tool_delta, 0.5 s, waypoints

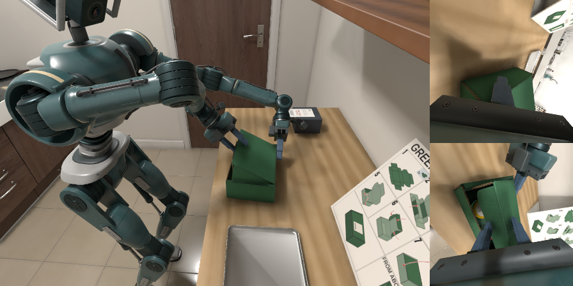R 56 515 716, 68 72 -15, 70 -70 -16, 42. L 200 578 725, -18 63 -75, -15 -77 -62, 0. Base. Camera 1417, -4 57 82, 100 6 0

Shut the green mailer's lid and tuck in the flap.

R500477497530500500521 L500500501500500500501 B500500500
